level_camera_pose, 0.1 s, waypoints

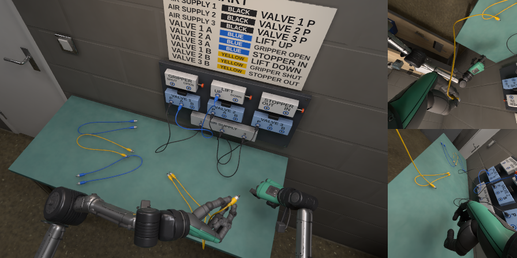R 254 975 389, 12 98 15, -80 1 60, 12, tips 18 27 106, 18 66 108, 6 44 74, -10 40 66, -22 39 60. L 83 664 254, 78 0 63, -37 -81 46, 2, tips 15 -36 124, 24 -50 125, 6 -57 126, -11 -43 56, -22 -42 51. Base. Camera 1104, -1 80 59, 100 1 0
R564744347512598515420501560012t500500500i500500500m500500500r500500500l500500500 L521666313578500563463419546002t500500500i500500500m500500500r500500500l500500500 B500500500

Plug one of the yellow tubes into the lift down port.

R564744347512598514420501560013r500500499 L521666314577499564462420545000t501488496i498505498m500508496l501501501
